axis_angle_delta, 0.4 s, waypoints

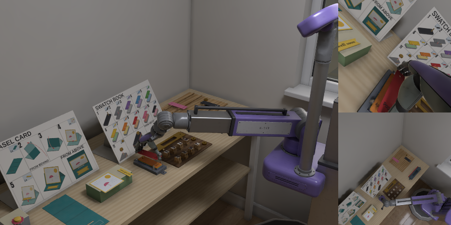R 592 467 67, -8 -5 -100, 100 1 -8, 93, tips 16 -19 117, 21 113 113, 4 111 121, -12 111 117, -28 102 98. Base. Camera -493 1775 1135, 53 -72 -45, -81 -59 0

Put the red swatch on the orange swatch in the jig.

position: 0.1 -0.2 -0.6; thumb: -0.2 0.1 0.0; index: 0.0 0.0 0.0; middle: 0.1 -0.7 0.2; ring: 0.0 -0.2 0.1; little: 0.0 0.0 0.0
base: 0.0 0.0 0.0
